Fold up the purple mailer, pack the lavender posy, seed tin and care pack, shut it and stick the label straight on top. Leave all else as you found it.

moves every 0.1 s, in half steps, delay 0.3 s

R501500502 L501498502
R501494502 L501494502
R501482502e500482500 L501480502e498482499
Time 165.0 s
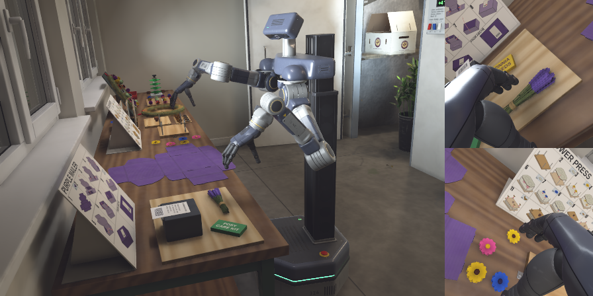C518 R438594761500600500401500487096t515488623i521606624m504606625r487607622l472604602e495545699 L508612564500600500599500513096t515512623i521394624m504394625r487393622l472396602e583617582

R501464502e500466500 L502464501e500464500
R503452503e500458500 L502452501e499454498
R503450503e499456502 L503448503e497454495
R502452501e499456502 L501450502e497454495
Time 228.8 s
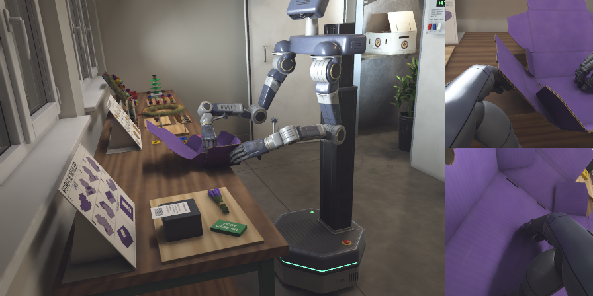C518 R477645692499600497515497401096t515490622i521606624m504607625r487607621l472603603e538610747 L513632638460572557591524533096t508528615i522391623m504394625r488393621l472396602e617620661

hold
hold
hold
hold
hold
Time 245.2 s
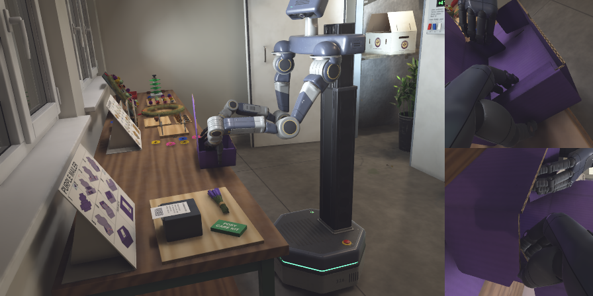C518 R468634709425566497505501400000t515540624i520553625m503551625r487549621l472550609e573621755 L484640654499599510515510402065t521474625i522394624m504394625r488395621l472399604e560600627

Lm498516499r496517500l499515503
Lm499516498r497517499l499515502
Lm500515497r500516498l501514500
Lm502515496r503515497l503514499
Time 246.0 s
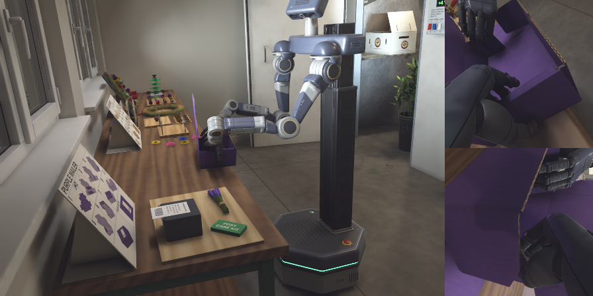C518 R468634709425566497505501400000t515540624i520553625m503551625r487549621l472550609e573621755 L484640654499599510514510402046t521475625i521398626m502429624r482430623l469433612e560600627

Lm501511495r502513493
Lm501511494r501513492l502505498
Lt498498499m500511492r500512493l502505498
R502516501 Lt497496498l503506498
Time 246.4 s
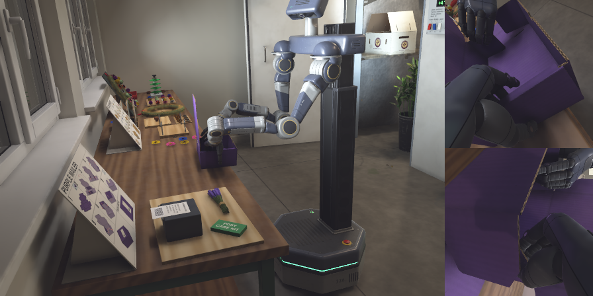C518 R469634709425566496505501400000t514540624i520553625m503551625r487549622l472550609e573621755 L484640654499599510514510402038t521475625i521398626m504446618r489447617l473447609e560600627

Lt497493498m499507495r500507496l503506497
Lt497490498l503505497
Lt496488498l503505497
Rt501524489i499483491m501492496r501495498 Lt496498500i500502500m499482512r497485508l496494503
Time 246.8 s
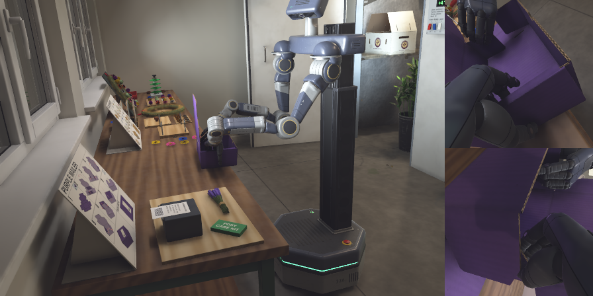C518 R469634709425566496506501400000t514540624i520553624m503551625r487549622l472550609e573621755 L484640655499599510514510402036t520477624i522398626m506454613r489454614l476453607e560600627

Rt500508497i500494498m501497499r500498499 Lt496500500
Rt500499500i499501500m500501500r500501500l500501500
Rt500499500i499503500m500503500r500502500l500503500
Rt501498500i500504500m500504500r500504500l500504500
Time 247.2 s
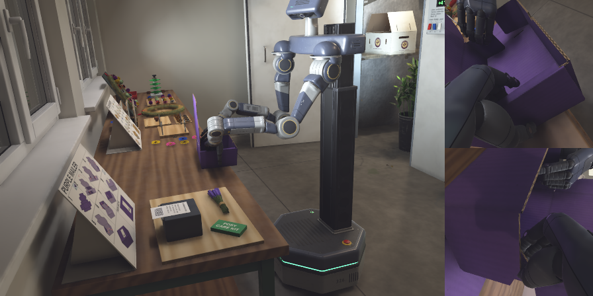C518 R469634709425566496506501400000t514540624i521553624m503551625r487549622l472550609e573621755 L484640654499600510514510401035t518476624i521400626m505452616r490453615l476453607e560600627

Rt501497500i500504500m500504500r500505500l500505500 Li500496498
Rt501488500i500513501m500513500r500516501l500515500 Lt500491499i500495499m500501500r500482500l498486501
Rt501479500i500518501m501515500r500518500l500518500 Lt502477494i500503501m500505498l500471500
Rt502479499m501514500r501514499l500515500 Lt503465487i499512502m500509497
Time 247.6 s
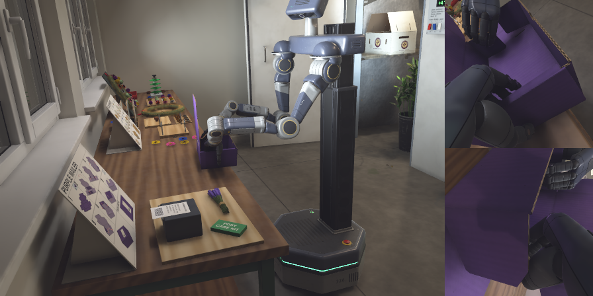C518 R469636709426567496506501400004t514537624i521556624m503554625r487552622l472553609e574621755 L484640654499599510515510402041t515477624i521405627m504437625r487440621l473448610e560600627

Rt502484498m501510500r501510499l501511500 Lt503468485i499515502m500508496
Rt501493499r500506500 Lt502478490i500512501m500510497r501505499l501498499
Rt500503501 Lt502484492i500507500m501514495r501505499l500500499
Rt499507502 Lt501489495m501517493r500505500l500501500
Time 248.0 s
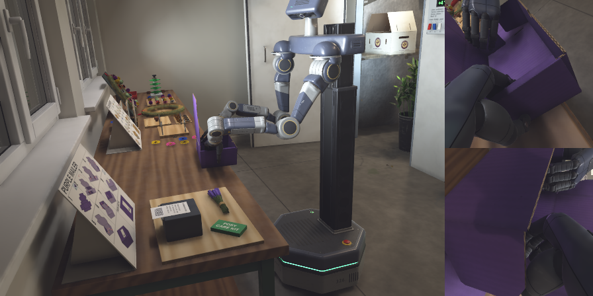C518 R469636709426567496506501400038t515518624i521572626m503569625r487569622l472570609e573621755 L484640654498599510515510402021t516460621i521408628m504440624r487423621l472424610e560600627

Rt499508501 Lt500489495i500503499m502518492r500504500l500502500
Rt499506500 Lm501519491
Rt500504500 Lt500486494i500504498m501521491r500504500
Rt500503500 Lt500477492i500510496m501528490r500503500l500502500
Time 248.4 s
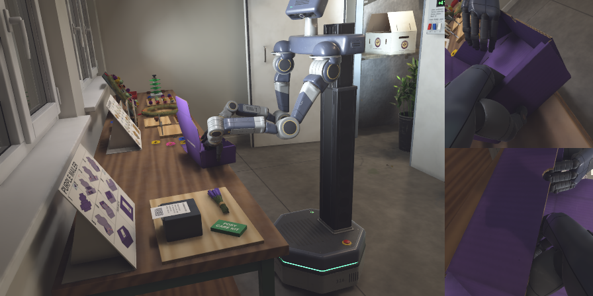C518 R469636709426567496506501400045t515515624i521574626m504574625r487575622l473576610e573621755 L484640654498599510514510402008t518452618i520421629m504437626r488427621l473421609e560600627

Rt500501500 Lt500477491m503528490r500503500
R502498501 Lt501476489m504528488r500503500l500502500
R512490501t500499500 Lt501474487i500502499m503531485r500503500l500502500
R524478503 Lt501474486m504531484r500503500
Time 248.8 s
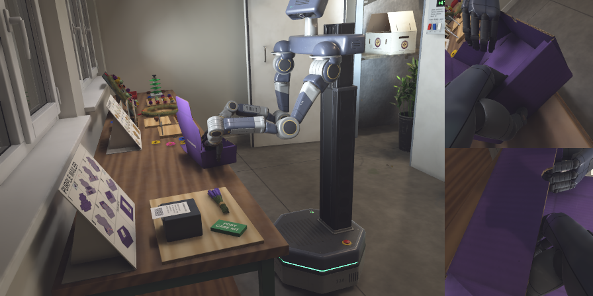C518 R469636709426567496506501400039t515521624i521574626m504574625r487575622l473576610e573621755 L484640654499599510514511402005t517453620i520428627m502439627r488432621l473424609e560600627

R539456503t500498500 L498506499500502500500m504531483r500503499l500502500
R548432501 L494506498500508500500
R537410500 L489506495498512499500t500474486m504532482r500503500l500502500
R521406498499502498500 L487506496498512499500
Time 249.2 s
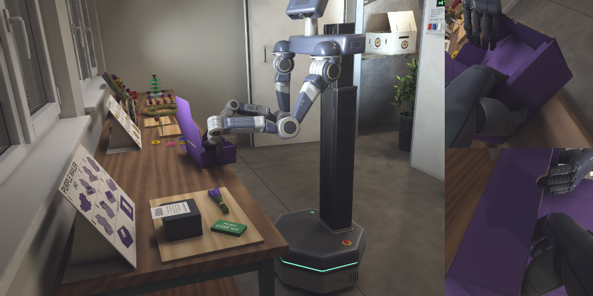C518 R471633709426567496506501400039t515521624i521574626m504574625r487575622l473576610e575621755 L484639654498599511514511402002t517453622i520432624m503439630r488435621l473426609e560600627

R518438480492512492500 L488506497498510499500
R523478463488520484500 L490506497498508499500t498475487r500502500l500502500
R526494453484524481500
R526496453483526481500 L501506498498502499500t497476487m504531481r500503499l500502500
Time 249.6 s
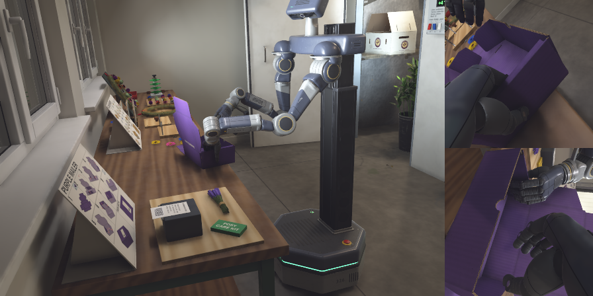C518 R479616709426567497505501400040t515519624i521574626m504574625r487575622l473576609e573621755 L482639654499599512505512401002t518452622i520431624m502440629r488438621l473428609e555596627

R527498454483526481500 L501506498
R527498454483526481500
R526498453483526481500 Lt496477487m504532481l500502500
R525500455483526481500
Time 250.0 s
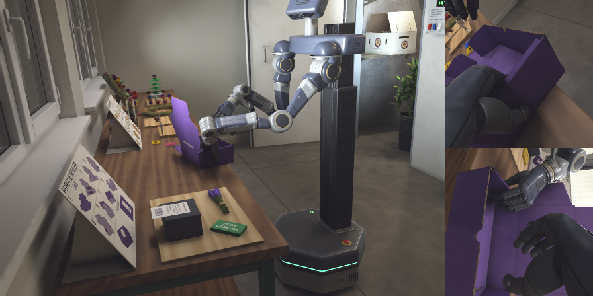C518 R485613699437577501484489402040t515519624i521574626m504574625r487575622l473576609e571621754 L480639654500599512500512401001t519451622i520430625m502440629r488441620l473430609e552593628

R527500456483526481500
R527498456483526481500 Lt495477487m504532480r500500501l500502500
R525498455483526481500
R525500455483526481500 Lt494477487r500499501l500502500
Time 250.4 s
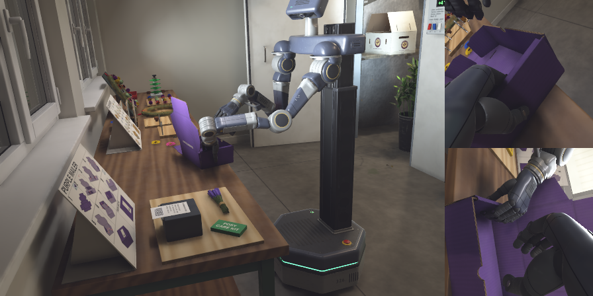C518 R491613690448585502466481408040t515519624i521574626m504574625r487575622l473576609e569621753 L480639654500599512500512401001t519452622i520430625m502440629r488442620l473432609e552593628

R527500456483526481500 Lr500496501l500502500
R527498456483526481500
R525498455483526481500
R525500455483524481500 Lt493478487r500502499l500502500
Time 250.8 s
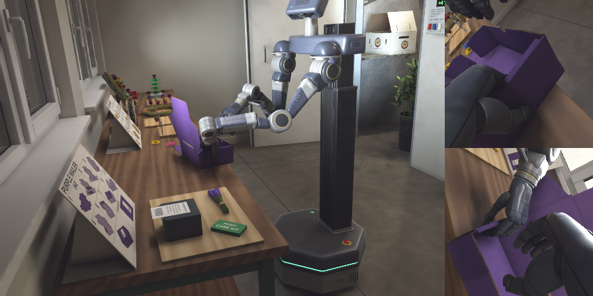C518 R497613678463593499443476422040t515519624i521574626m504574625r487575622l473576609e564620749 L480639654500599512500512401001t519452622i520430625m502440629r488441621l473434609e552593628

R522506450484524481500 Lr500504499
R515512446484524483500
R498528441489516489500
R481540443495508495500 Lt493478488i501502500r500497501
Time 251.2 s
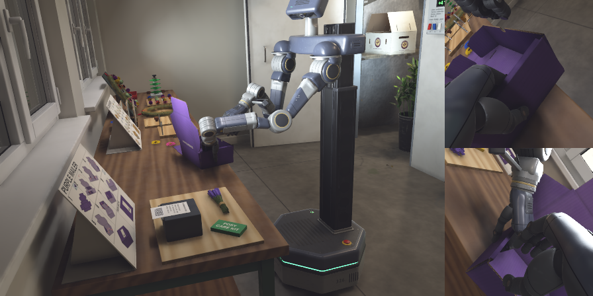C518 R503614668476597493425477437040t515519624i521574626m504574625r487575622l473576609e559618743 L480639654500599512500512401002t518452622i520430625m502440629r488439621l473436609e552593628

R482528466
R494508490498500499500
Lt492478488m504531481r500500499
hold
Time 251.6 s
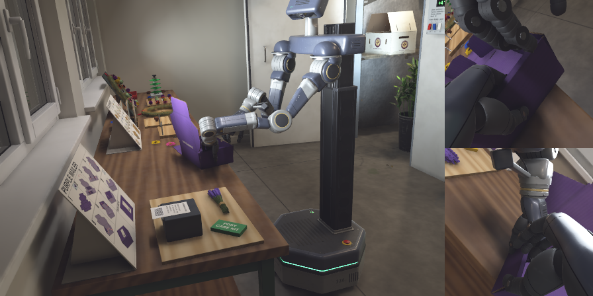C518 R503619657482598489418479447040t515519624i521574626m504574625r487575622l473576609e556617739 L480639654500599512500512401002t518452622i520430625m502441629r488442621l473437609e552593628

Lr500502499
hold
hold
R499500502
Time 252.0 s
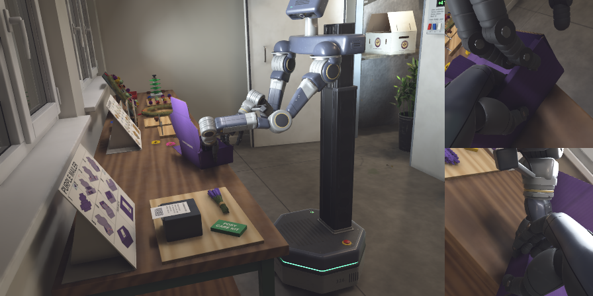C518 R502620655482598489418479447040t515519624i521574626m504574625r487575622l473576609e555616738 L480639654500599512500512401002t518452622i521429625m502441629r488441620l473437609e552593628

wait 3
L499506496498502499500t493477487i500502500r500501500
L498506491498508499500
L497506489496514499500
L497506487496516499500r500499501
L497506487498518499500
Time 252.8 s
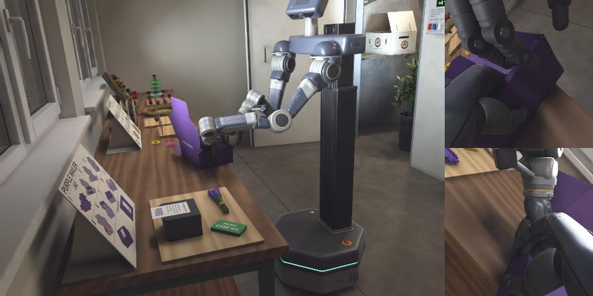C518 R502621655482598489418479447040t515519624i521574626m504574625r487575622l473576609e555616738 L480639653500599512498512401002t518452622i520429625m502441629r488441620l473437609e550591628

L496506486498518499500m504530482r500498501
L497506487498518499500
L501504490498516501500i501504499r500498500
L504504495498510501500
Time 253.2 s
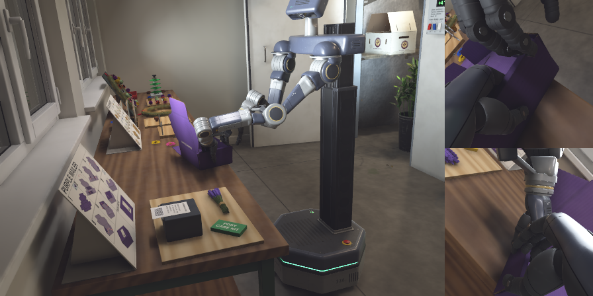C518 R502621655482598489418479447040t515519624i521574626m504574625r487575622l473576609e555616738 L479639651501599511487511401002t518451622i520428625m502441629r488441621l473437609e546585629

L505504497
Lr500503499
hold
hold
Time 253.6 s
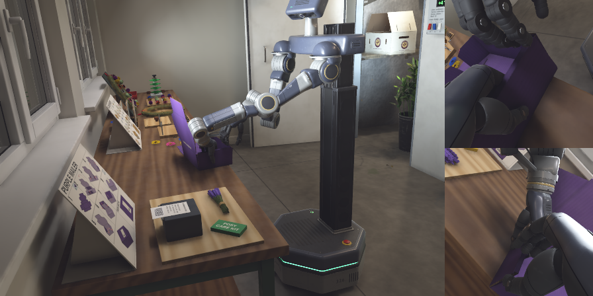C518 R502621655482598489418479447040t515519624i521574626m504574625r487575622l473576609e555617738 L478639649502599511476511403002t518451622i520428625m502442629r488439621l473437609e539575632

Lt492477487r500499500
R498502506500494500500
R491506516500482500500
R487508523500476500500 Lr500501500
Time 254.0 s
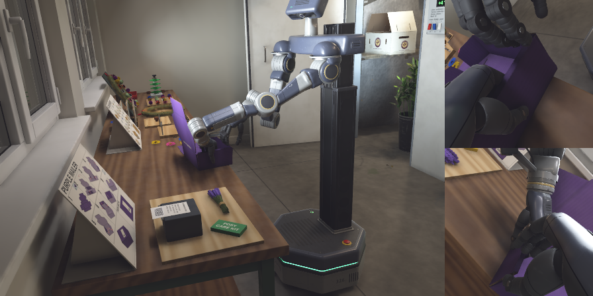C518 R502621655482598489418479447040t515519624i521574626m504574625r487575622l473576609e555617738 L478639649502599511476511404002t518451622i520428625m502442629r488442620l473437609e539574632

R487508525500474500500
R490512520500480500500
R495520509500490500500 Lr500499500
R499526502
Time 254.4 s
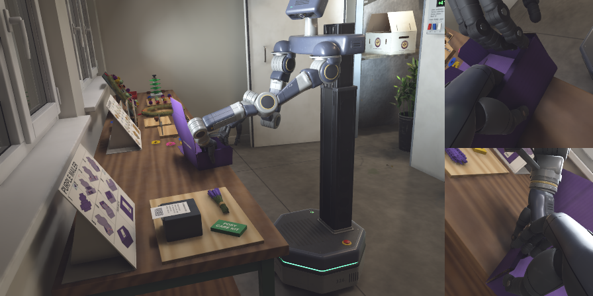C518 R500622659484598487426479436040t515519624i521574626m504574625r487575622l473576609e557618743 L478639649502599511476511404002t518451622i520428625m502442629r488441620l473437609e539574632

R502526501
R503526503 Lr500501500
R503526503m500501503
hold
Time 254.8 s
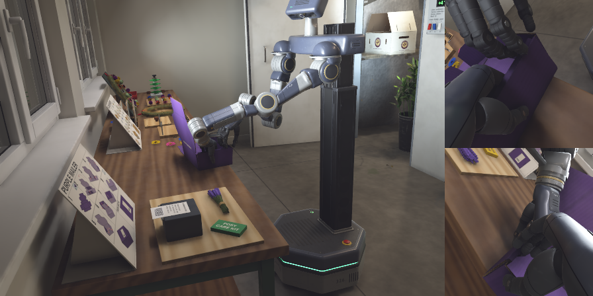C518 R498625660485598485431478431040t515519624i521574626m504574624r487575622l473576609e559619745 L478639649502599511476511404002t518451622i520428625m502442629r488441620l473437609e539574632

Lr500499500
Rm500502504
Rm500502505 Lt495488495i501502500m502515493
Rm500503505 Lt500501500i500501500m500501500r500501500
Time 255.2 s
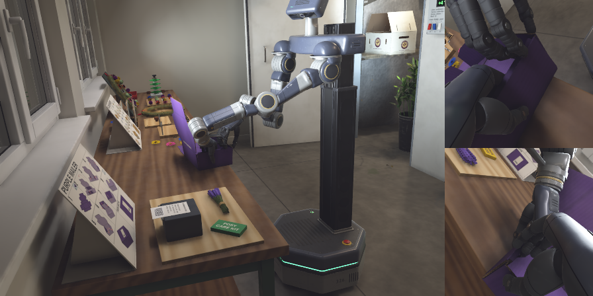C518 R498625660483597483431476432040t515519624i521574626m504573623r487575622l473576609e560619746 L478639649502599511476511403002t518451622i520428625m502442629r488441620l473437609e539574632

R503528503 Lt500501500i500498500m500499500r500499500l500498500
R504532501m500504504 Lt500503500i500497500m501497500r500498500l500497500
R504534501 L504504499500494500500t499503500i500496500m501497499r500496500l500495500
R504534501m499505505 L504502501500482500500t498512501i500494500m501493498r500495500l500495500
R506532502m499506505 L501502502501472498500t497515501i501495500m501492497r500497501l500499500
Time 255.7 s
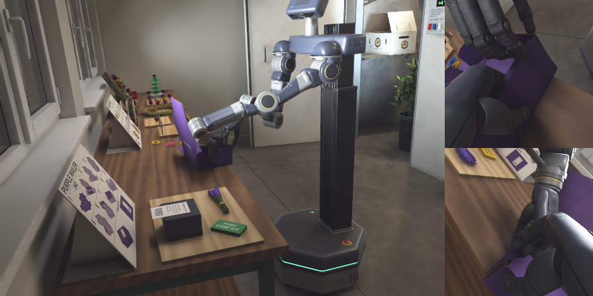C518 R498625660482597483431476432040t515519624i521574626m504573624r487575622l473576609e560619746 L478639649502599510476510403005t519453623i520427625m501440629r487441620l473436609e539574632

R506524502 L501500504501468498500i501498500m501496497l500501500
R503518503m500507505 L501498504502468501500t498507501i501502500m501501498e543550481
R501512502m500507504 L501498504502468501500i500505500m501503499
R502506501 L501498504502470501500i500506500m501503500
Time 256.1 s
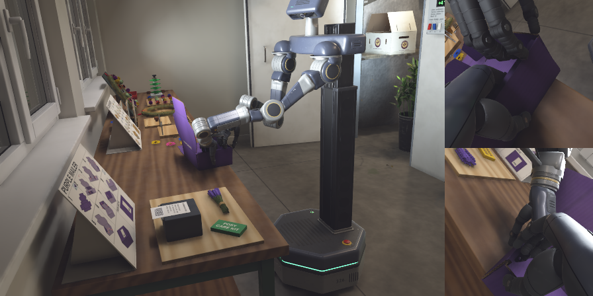C518 R498625660482597483431475432039t515519624i521574626m504572625r487575622l473576609e560619746 L479640649501599510488510401021t517463623i520421625m503433627r487436621l473431609e545584628

R502504501 L501498504500470500500i500507500m500502500
R502508501m499507502 L501498504500470500500i500507500
R502518501m499506501 L503498505500468500500i500507500
R502528501 L503498505502476501500i500506500
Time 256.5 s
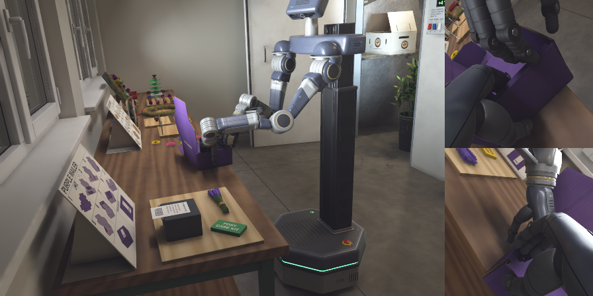C518 R498625661484597484431477432040t515519624i521574626m504574627r487575622l473576609e559619745 L479640650499599511513511401026t515470624i521424625m504434625r487435621l473433609e554594626

R501538502m500506501 L501500502502490501500i500505500
R501542502m500505501 L498502499500498500500
R501544502 L498502499
R501544502
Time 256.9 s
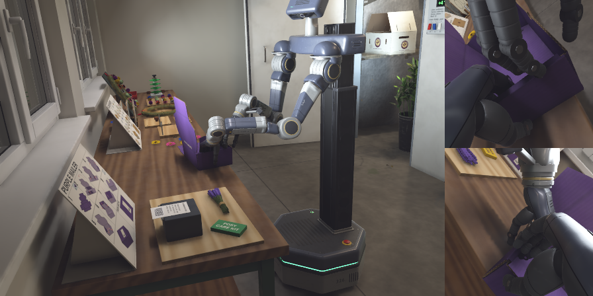C518 R498625660483597484431477432041t515519624i521574626m504575626r487575622l473576609e560619745 L479639651496599511534512407021t515470624i521433625m504436625r487435621l473433609e561601626

Rm500504505
R503518503
R503478503m500504506e468492487
R511450513m500504505e468492489
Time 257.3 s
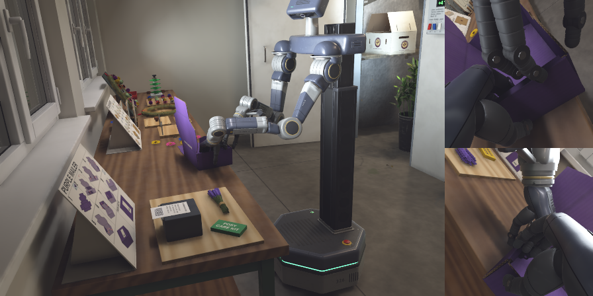C518 R498626660481597482431474432041t515519624i521574626m504575622r487575622l473576609e561619746 L479639651496599511535512407019t515470624i521436625m504436625r487435621l473433609e561601626

R528438533m500499501
R535456537m500496498
R521480522m500495497
hold
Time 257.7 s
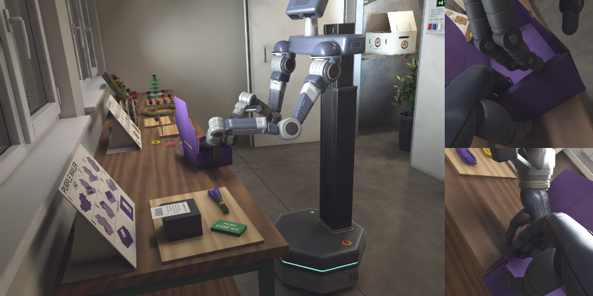C518 R499620662485598485430479431043t515519624i521574626m504580628r487575622l473576609e558618745 L478640651496599511535512407019t515470624i521436625m504436625r487435621l473433609e561601626

hold
hold
hold
hold
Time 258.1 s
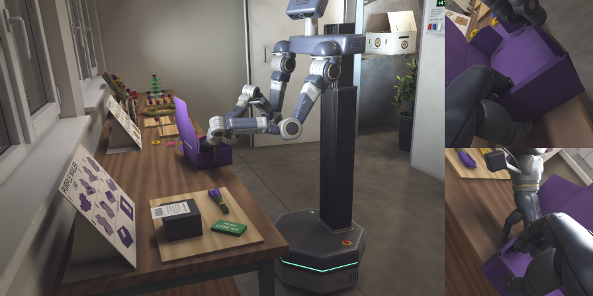C518 R503616667485598485430479431041t515519624i521574626m504575626r487575622l473576609e559619746 L479639651496599511535512407019t515470624i521436625m504436625r487435621l473433609e562601626

L504498501
L504500501
R502500501
hold
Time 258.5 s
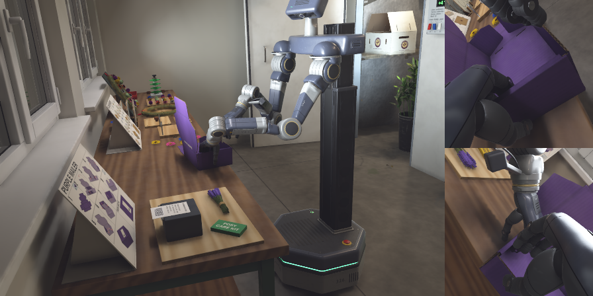C518 R503616666485598486430479431041t515519624i521574626m504574626r487575622l473576609e558619746 L478639651496599511535512407019t515470624i521436625m504436625r487435621l473433609e561601626

hold
R485496539500508500500 L501484502502498501500t500509500i500492500m500492500r500491500l500492500
R466492578501514498500 L501470502t500517500i500483500m500485500r500485500l500485500
R459490594501518498500 L502466501504496501500t500524500i500476500m500482500r500479500l499480500
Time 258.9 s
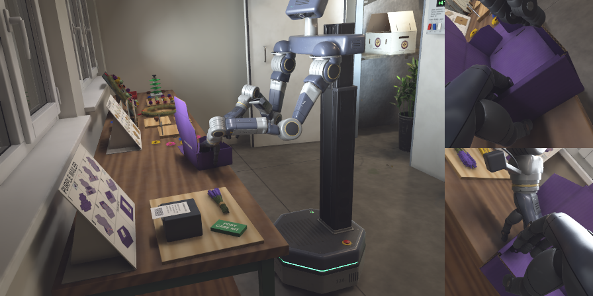C518 R503616666485598486430479431041t515519624i521574626m504574626r487575622l473576609e558619746 L479639651496599511535512407019t515470624i521436625m504436625r487435621l473433609e562601626

R460490593502518499500 L502466501506496502500t500526500i500474500m500479501r500475500l500479497
R460492591502516499500 L504464501505498504500t500523500i500477500m500473500r500475500l501482494
R458492590502516499500 L502462501507498504500t500518498m500478499l500485493
R454494589503512497500 L502462501509498505500i500493499
